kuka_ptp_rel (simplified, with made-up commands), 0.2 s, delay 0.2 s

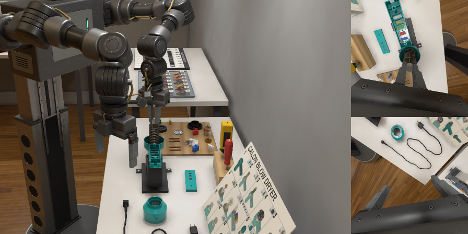R joints 110 20 -136 50 -70 39 -148, 670 -370 349, 0 0 -100, 100 -5 0, 110. L joints 101 6 -114 101 -66 6 -77, 480 57 235, 0 1 -100, -99 -14 0, 16. Torso joints 851. Base. Camera 1305 -1054 900, -50 76 -43, 83 56 2

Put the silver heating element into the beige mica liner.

R: PTP_REL {A1 -0.17, A2 -0.26, A3 -0.27, A4 -0.53, A5 0.05, A6 0.35, A7 -0.20}
L: PTP_REL {A1 -3.08, A2 -0.56, A3 -1.61, A4 -2.05, A5 1.38, A6 -2.34, A7 -1.38}
L: GRIP(10.5)
